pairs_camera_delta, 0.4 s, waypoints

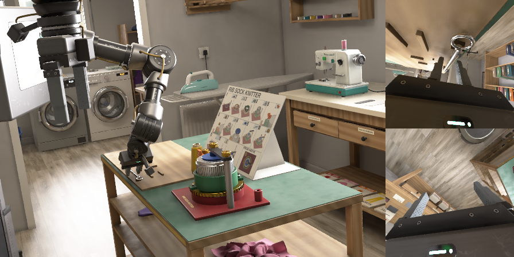R -199 -33 834, 10 97 22, 8 -23 97, 110. L -218 156 1817, -21 57 80, -91 18 -36, 30. Base. Camera 557, -10 -97 -22

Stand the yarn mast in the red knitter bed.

R: position x=+0 y=+0 z=+0 | L: position x=+0 y=+3 z=+0 rotation rx=-0.1 ry=+0.1 rz=-0.1 grip=-30 | base forward=+0 left=+0 turn_left=+0.0
